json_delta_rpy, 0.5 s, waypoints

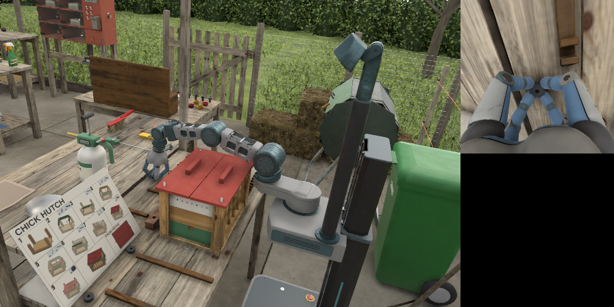R 808 -82 23, 17 -5 -98, -54 83 -13, 23, tips 0 -21 155, 21 0 156, 0 21 155, -21 0 156. Base. Camera 6 1245 950, 26 -85 -45, -94 -33 8

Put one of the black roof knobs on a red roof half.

{"arm": {"position": {"x": -42.7, "y": 6.5, "z": 98.7}, "rotation": {"roll": -0.1, "pitch": -0.4, "yaw": 2.0}, "grip": 0.05, "thumb": {"thumb_x": 0.0, "thumb_y": 21.0, "thumb_z": -11.5}, "index": {"index_x": -33.6, "index_y": 0.0, "index_z": -21.5}, "middle": {"middle_x": 0.0, "middle_y": -33.6, "middle_z": -21.4}, "ring": {"ring_x": 33.6, "ring_y": 0.0, "ring_z": -21.5}}}
